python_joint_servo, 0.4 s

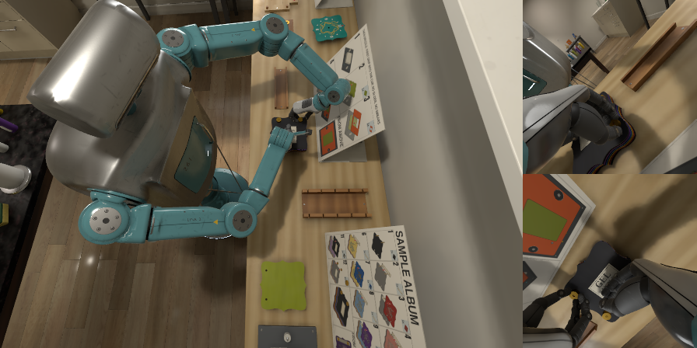R joints 65 -9 -83 72 -115 62 -16, 398 240 881, -5 92 -39, 2 -39 -92, 5, tips 15 37 124, 21 57 125, 4 57 125. L joints 82 40 -95 69 106 -102 -145, 439 306 864, 1 -1 -100, 100 10 1, 13, tips 16 -33 124, 24 -60 125, 6 -61 124. Torso joints 317. Base. Camera 439 -230 1718, -12 30 -95, 98 20 -6
right.servo_j([1.135, -0.154, -1.451, 1.262, -2.015, 1.084, -0.276])
right.gripper.move(0.005)
right.move_thumb(0.015, 0.037, 0.124)
right.move_index(0.021, 0.057, 0.125)
right.move_middle(0.004, 0.057, 0.125)
left.servo_j([1.423, 0.697, -1.663, 1.202, 1.843, -1.777, -2.538])
left.gripper.move(0.013)
left.move_thumb(0.016, -0.033, 0.124)
left.move_index(0.024, -0.060, 0.125)
left.move_middle(0.006, -0.061, 0.124)
torso.move(0.317)
base.move(0.000, 0.000, 0.000)

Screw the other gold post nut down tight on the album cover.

right.servo_j([1.106, -0.140, -1.458, 1.252, -2.026, 1.039, -0.301])
right.gripper.move(0.013)
right.move_thumb(0.015, 0.036, 0.125)
right.move_middle(0.003, 0.073, 0.128)
left.servo_j([1.409, 0.717, -1.643, 1.190, 1.888, -1.749, -2.439])
left.gripper.move(0.018)
left.move_thumb(0.016, -0.030, 0.124)
left.move_index(0.024, -0.063, 0.125)
left.move_middle(0.006, -0.064, 0.124)
